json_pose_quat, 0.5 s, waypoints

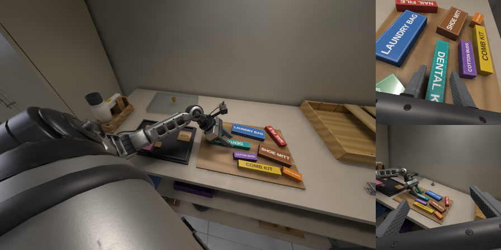R 283 -287 330, 60 80 -7, 74 -52 43, 110. L 487 152 38, 39 -69 -61, -87 -49 0, 43. Base. Head 42 44. Camera 101 55 473, 54 48 -69, 67 -74 0
{"right": {"position": [0.283, -0.287, 0.330], "rotation": [0.162, -0.567, -0.462, -0.662], "gripper": 0.110}, "left": {"position": [0.487, 0.152, 0.038], "rotation": [0.223, 0.775, -0.453, 0.381], "gripper": 0.043}, "base": [0.000, 0.000, 0.000], "head": [0.732, 0.767]}

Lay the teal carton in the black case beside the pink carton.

{"left": {"position": [0.487, 0.152, 0.037], "gripper": 0.026}, "head": [0.730, 0.767]}
